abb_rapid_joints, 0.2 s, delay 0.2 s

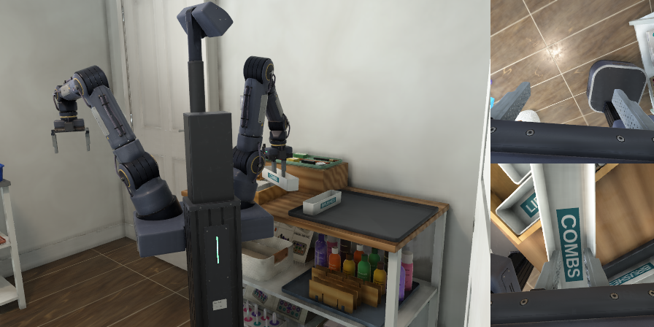R joints 65 -15 16 133 -14 46 -41, 193 -389 130, -1 -1 -100, 2 -100 1, 30. L joints 19 9 -3 82 -18 82 -20, 399 437 274, 0 0 -100, 0 -100 0, 110. Torso joints 484. Base. Camera -1397 293 552, 93 -31 -21, -32 -95 -2
T_ROB_R: MoveAbsJ [64.6,-14.7,16.4,133.5,-13.5,46.2,-40.9], vmax, fine, tool0;
T_ROB_R: g_MoveTo 30.0;
T_ROB_L: MoveAbsJ [18.6,8.7,-2.9,82.4,-18.4,81.8,-19.9], vmax, fine, tool0;
T_ROB_L: g_MoveTo 110.0;
Set_torso [483.8];
Set_base [0.0,0.0,0.0];

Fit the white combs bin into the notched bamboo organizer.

T_ROB_R: MoveAbsJ [53.9,-4.8,37.7,128.6,-20.9,51.7,-19.4], vmax, fine, tool0;
T_ROB_R: g_MoveTo 37.7;
T_ROB_L: MoveAbsJ [18.6,8.7,-2.9,82.3,-18.3,81.8,-20.0], vmax, fine, tool0;
